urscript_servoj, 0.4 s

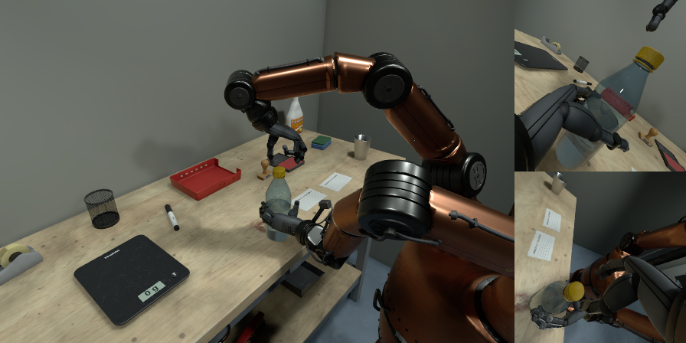R joints -29 43 -44 64 -2 115 164, 446 -220 255, 0 0 -100, -99 -14 0, 52, tips 13 6 104, 19 72 106, 5 71 105, -8 34 55. L joints -16 66 13 113 -23 -65 64, 457 -232 105, 4 -100 -6, -100 -4 1, 81, tips 15 10 103, 18 -85 105, 4 -85 105, -10 -85 103. Torso joints 138. Camera 533 496 614, -2 -88 -48, -100 3 -2
servoj([-0.4991, 0.7549, -0.7640, 1.1206, -0.0270, 2.0138, 2.8558]) # right
rq_move(90) # right
set_thumb([0.013, 0.006, 0.104]) # right
set_index([0.019, 0.072, 0.106]) # right
set_middle([0.005, 0.071, 0.105]) # right
set_ring([-0.008, 0.034, 0.055]) # right
servoj([-0.2817, 1.1478, 0.2272, 1.9707, -0.4018, -1.1322, 1.1206]) # left
rq_move(0) # left
set_thumb([0.015, 0.010, 0.103]) # left
set_index([0.018, -0.085, 0.105]) # left
set_middle([0.004, -0.085, 0.105]) # left
set_ring([-0.010, -0.085, 0.103]) # left
set_torso([0.138])

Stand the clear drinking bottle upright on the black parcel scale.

servoj([-0.4989, 0.7548, -0.7645, 1.1198, -0.0260, 2.0147, 2.8567]) # right
rq_move(94) # right
set_thumb([0.012, 0.008, 0.104]) # right
set_index([0.020, 0.071, 0.105]) # right
set_ring([-0.009, 0.034, 0.055]) # right
servoj([-0.2777, 1.1322, 0.2329, 1.9643, -0.4031, -1.1085, 1.1331]) # left
set_thumb([0.013, 0.011, 0.103]) # left
set_index([0.018, -0.090, 0.104]) # left
set_middle([0.004, -0.090, 0.105]) # left
set_ring([-0.010, -0.090, 0.103]) # left
